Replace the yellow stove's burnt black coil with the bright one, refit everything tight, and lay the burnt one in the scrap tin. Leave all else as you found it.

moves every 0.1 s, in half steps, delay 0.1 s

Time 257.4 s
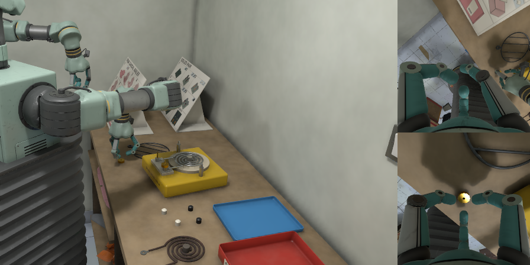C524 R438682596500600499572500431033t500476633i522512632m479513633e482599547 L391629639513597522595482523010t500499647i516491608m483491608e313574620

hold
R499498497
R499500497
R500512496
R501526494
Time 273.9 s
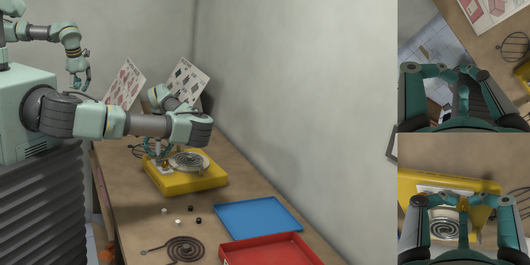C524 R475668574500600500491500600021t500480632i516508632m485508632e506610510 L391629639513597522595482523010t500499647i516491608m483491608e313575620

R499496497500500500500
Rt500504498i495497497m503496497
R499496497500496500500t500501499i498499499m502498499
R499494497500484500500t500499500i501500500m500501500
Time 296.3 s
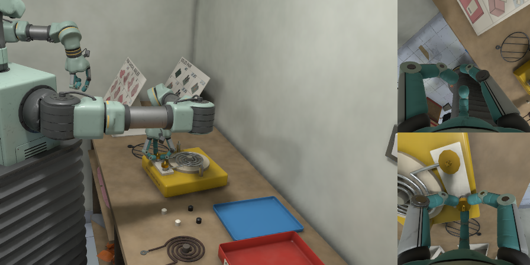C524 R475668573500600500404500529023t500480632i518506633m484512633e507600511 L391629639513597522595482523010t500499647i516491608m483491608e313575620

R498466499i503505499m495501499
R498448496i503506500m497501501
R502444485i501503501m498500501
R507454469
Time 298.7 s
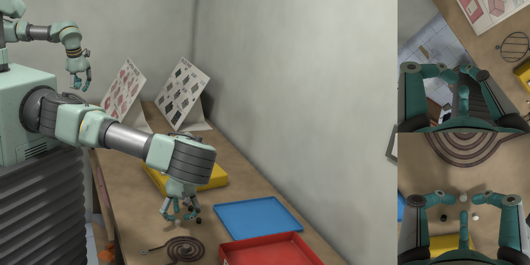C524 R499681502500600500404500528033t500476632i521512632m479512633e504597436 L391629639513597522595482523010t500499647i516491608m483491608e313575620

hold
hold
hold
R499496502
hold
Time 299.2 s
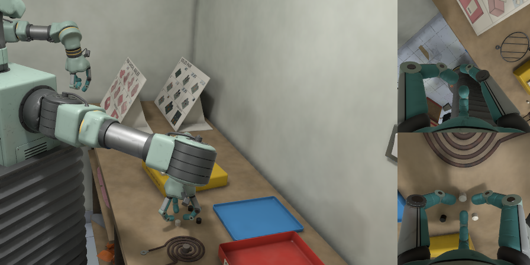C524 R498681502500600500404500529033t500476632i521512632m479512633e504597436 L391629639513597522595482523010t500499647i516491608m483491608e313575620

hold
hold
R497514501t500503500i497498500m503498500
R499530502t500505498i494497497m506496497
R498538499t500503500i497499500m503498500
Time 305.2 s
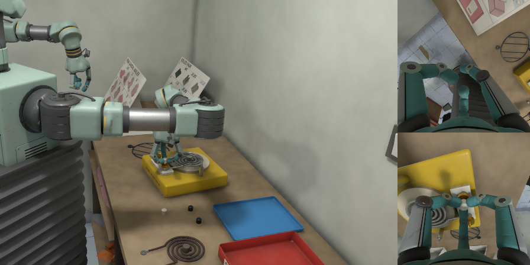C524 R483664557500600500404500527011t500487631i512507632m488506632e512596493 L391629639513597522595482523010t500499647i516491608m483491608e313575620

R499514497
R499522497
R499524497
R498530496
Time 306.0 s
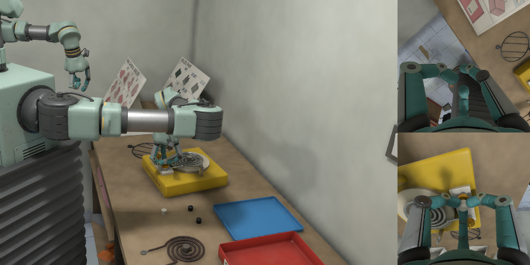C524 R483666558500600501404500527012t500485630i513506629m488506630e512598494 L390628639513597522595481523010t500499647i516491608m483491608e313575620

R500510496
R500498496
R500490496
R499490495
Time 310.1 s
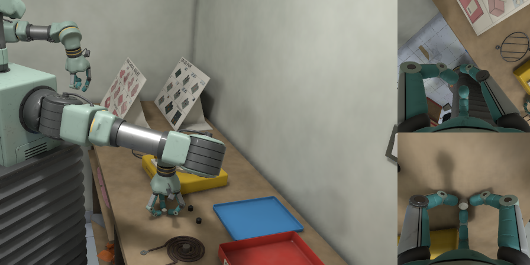C524 R487688516500600500404500526026t500479632i518510632m482510633e510603455 L391628639513597522595482523010t500499647i516491608m483491608e313575620

Rt500505501i496498501m505498500
Rt500505500i496498500m505498500
Rt500504500i495497500m505497500
Rt500504500i495497500m505497500
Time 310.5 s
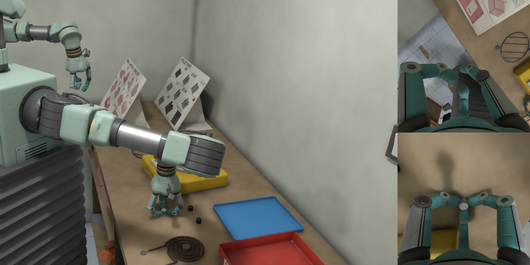C524 R487688516500600500404500526016t500484633i514508633m486508633e510603455 L391629639513597522595482523010t500499647i516491608m483491608e313575620

Rt500501500m502498500
Rt500506495i491495493m509495493
Rt500513489i483490483m518490483
R498494499t500518485i477486475m524486475
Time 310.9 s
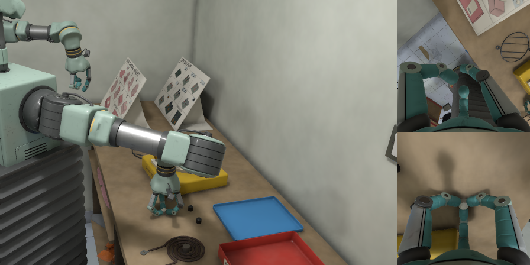C524 R487688516500600500404500526011t500486632i511507632m488507632e510603455 L391629639513597522595482523010t500499647i516491608m483491608e313575620

R497472501i478487478m523487478
R497446505t500517487
R493418524
R488404542e510472537
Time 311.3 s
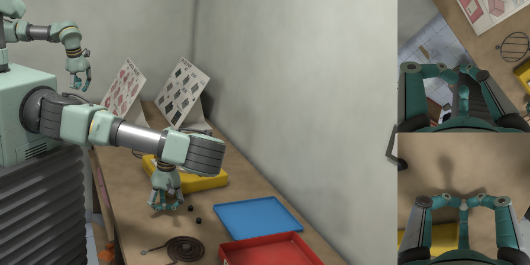C524 R487682517500600500404500526011t500486632i511507632m488507632e510602454 L391629639513597522595482523010t500499647i516491608m483491608e313575620

R484404570e516468573
R480414586
R477430600
R474444608
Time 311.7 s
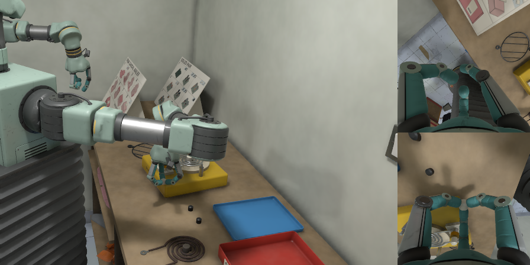C524 R483664532500600500404500526011t500486632i511507632m488507632e513595469 L391629639513597522595482523010t500499647i516491608m483491608e313575620

R474454613
R473460614
R473462614
R474466615
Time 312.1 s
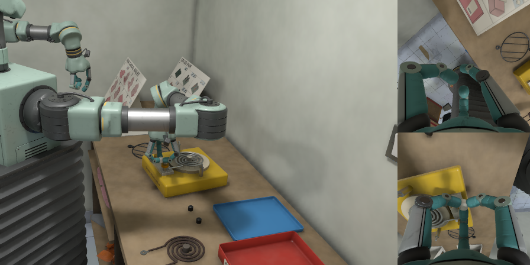C524 R479657553500600499404500526011t500486632i511507632m488507632e512592492 L391629639513597522595482523010t500499647i516491608m483491608e313575620

R475480611
R478500599
R483526567
R492542533
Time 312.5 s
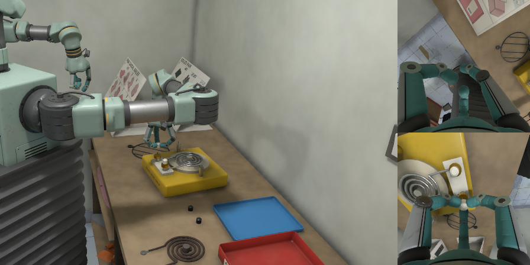C524 R475656572500600499403500526011t500486632i511507632m488507632e508592510 L391629639513597522595482523010t500499647i516491608m483491608e313575620

R498534508
R499516497
hold
hold
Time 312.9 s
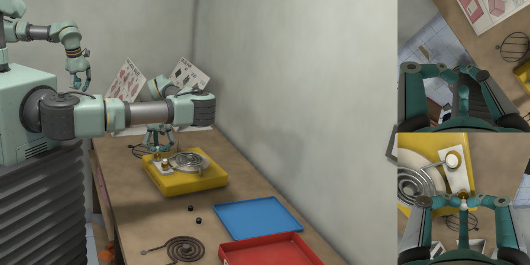C524 R475661573500600500404500526011t500486632i511507632m488507632e507595511 L391628639513597522595482523010t500499647i516491608m483491608e313575620

hold
R498502499
R500508500
R500510500
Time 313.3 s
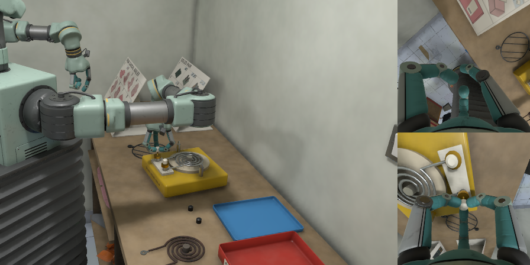C524 R475661573500600500404500526011t500486632i511507632m488507632e507595511 L391629639513597522595482523010t500499647i516491608m483491608e313575620

R499508497
R499506497
R499506497
hold
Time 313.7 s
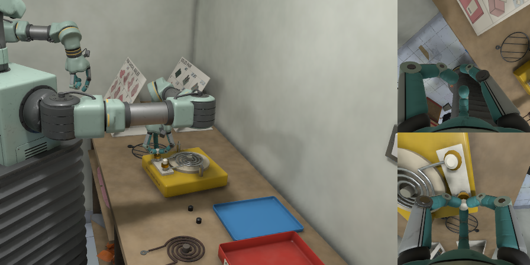C524 R475663573500600500404500526011t500486632i511507632m488507632e507596511 L391629639513597522595482523010t500499647i516491608m483491608e313575620

hold
hold
R498506499
R498514499
R498522499
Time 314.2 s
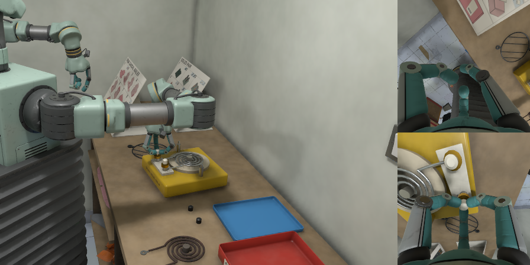C524 R475665573500600500404500526011t500486632i511507632m488507632e507597511 L391629639513597522595482523010t500499647i516491608m483491608e313575620

R499524497
R499530497
R499536497
R499538497
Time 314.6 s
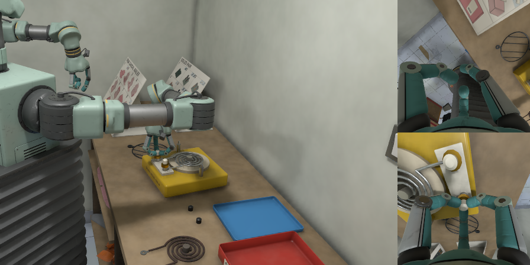C524 R475665573500600501404500526012t500486630i512507630m488507631e507598511 L391628639513597522595481523010t500499647i516491608m483491608e313575620

R499536497
R499524497i478487482m523487481
R499510497
R499500497
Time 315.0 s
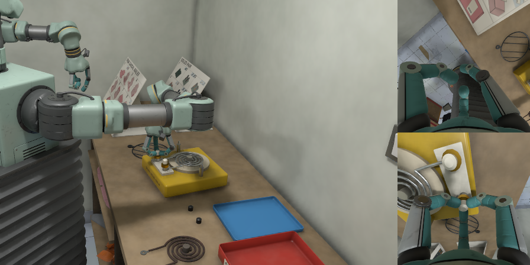C524 R475665573500600501404500527012t500485630i512507630m488507630e507598511 L391628639513597522595481523010t500499647i516491608m483491608e313576620

R499492497
R499490497
Ri478487479m523487478
hold
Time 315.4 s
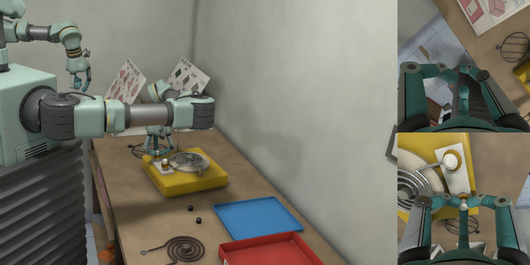C524 R475665573500600499404500526011t500486632i512507632m488507632e507597511 L391629639513597522595482523010t500499647i516491608m483491608e313575620

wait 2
Rt500513490i482490484m518489484
R498490499t500505497i493496496m507496496
Rt500499500i501500500m499500500
R499488497t500498500i502501500m498501500
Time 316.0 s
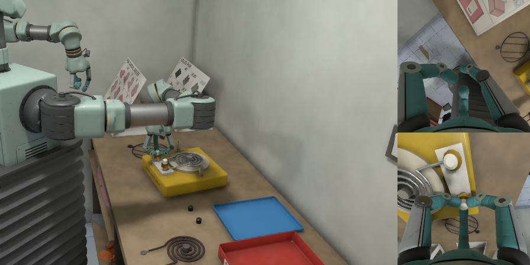C524 R475664573500600500404500526012t500485632i512507632m488507633e507597511 L391629639513597522595482523010t500499647i516491608m483491608e313575620

R499488497t500497499i503502499m497502499
R499484497t500496499i503502499m497502499
R498470496t500495500i504503500m495503500e498478503 Le506500501
R497458501500498500500m496502501
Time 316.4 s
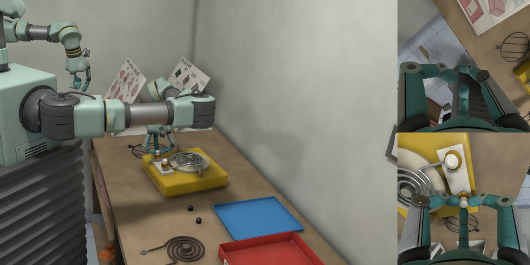C524 R475662573500600500403500526021t500481632i516509632m484509632e507595511 L391629639513597522595482523010t500499647i516491608m483491608e313575620

R493462519500488500500t500498501
R487482541500472500500
R479510569500444500500
R472530588500418500500
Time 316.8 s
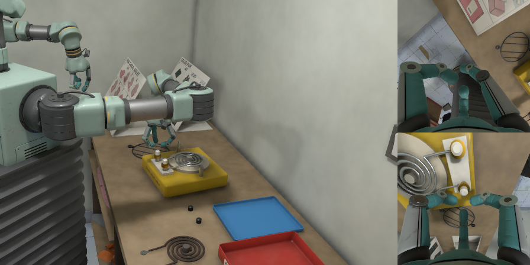C524 R473658580500600500400500510026t500479633i518511632m482510633e505592517 L391628639513597522595482523010t500499647i516491608m483491608e313575620

R468542600500398500500
R469544601501390498500
R469544601503386499500
R469544598503386499500
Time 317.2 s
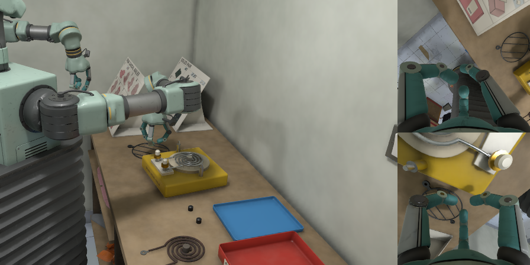C524 R468666599500600499416499446026t500479633i518511632m482510633e494593535 L391629639513597522595482523010t500499647i516491608m483491608e313575620

R469546598502392501500
R472548593501404498500
R480552567503432499500
R487552537503458499500
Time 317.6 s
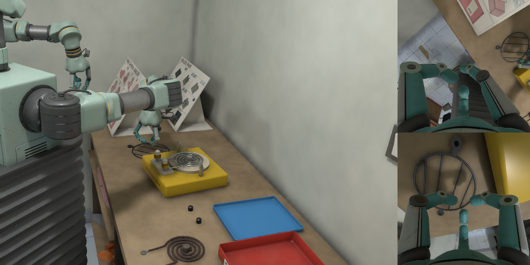C524 R462676616500600499462499407026t500479633i518511632m482510633e478599550 L391629639513597522595482523010t500499647i516491608m483491608e313575620

R497534512
hold
hold
R499498495500500500500
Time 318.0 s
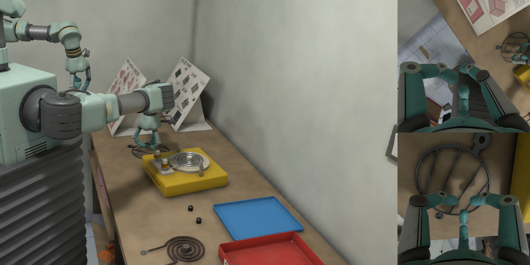C524 R462680618500600500470500405026t500479633i518511632m482510633e476602551 L391629639513597522595482523010t500499647i516491608m483491608e313575620

hold
R499498497
hold
hold
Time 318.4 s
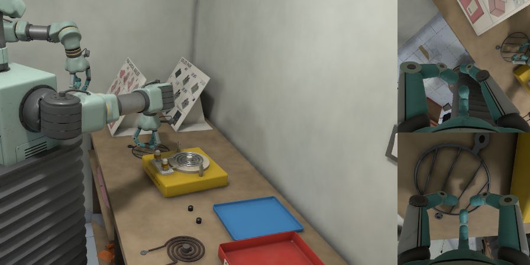C524 R462680618500600500470500405026t500479633i518511632m482510633e476602551 L391629639513597522595481523010t500499647i516491608m483491608e313575620

hold
hold
hold
R501496494
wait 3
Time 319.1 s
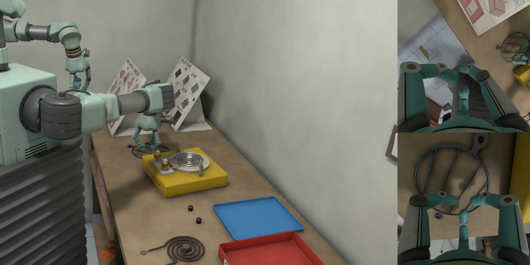C524 R462680618500600500470500405026t500479633i518511632m482510633e476602551 L391629639513597522595482523010t500499647i516491608m483491608e313575620

R498518499t500503500i498498500m503499500
R497538501t500505498i495497498m506497497
R498548499t500503500i498498501m502499500
R501536498t500505498i495497497m506496496
R502520497t500499501i501500501m499500501
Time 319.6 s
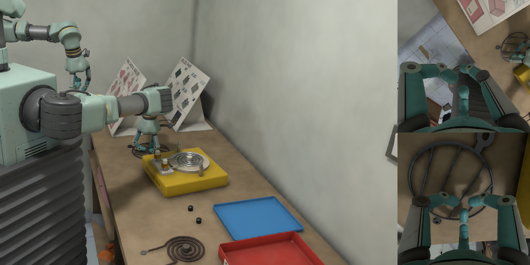C524 R462687619500600499470499405018t500483632i515509632m485509632e474607552 L391629639513597522595481523010t500499647i516491608m483491608e313575620

R499506497
hold
hold
hold
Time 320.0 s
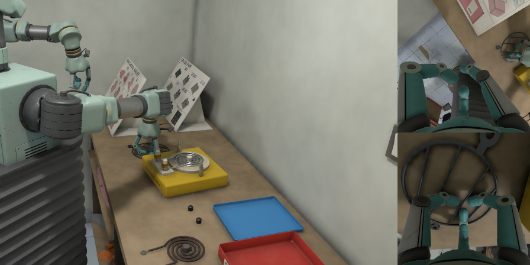C524 R462689619500600500470500405019t500482632i515509632m485508632e474608552 L391629639513597522595481523010t500499647i516491608m483491608e313575620

Rt500504500i497498500m503498500
Rt500505500i496498500m504498500
hold
Rt500504500i496498500m504498500
Rt500504500i496498500m504498500
